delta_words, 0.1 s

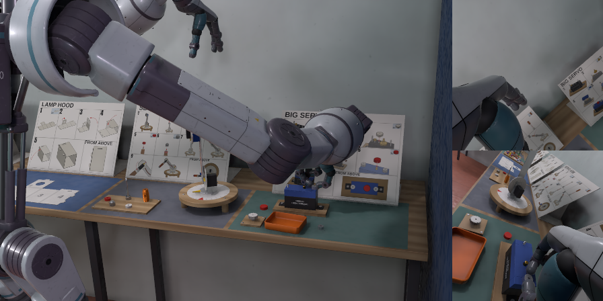R 251 623 1511, 0 100 1, -76 -1 66, 3, tips 25 41 133, 27 73 135, 9 56 80. L -74 191 1643, 0 100 0, -52 0 -85, 119, tips 21 14 152, 30 -130 154, 6 -130 154. Base. Camera 704, -1 31 95, 100 5 0

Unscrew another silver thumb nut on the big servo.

R left 1 down 2 away 2 tipnear 1 ccw 25 close 3t501510495i501493497m500500499 L right 1 away 1 tipaway 0 B500500500
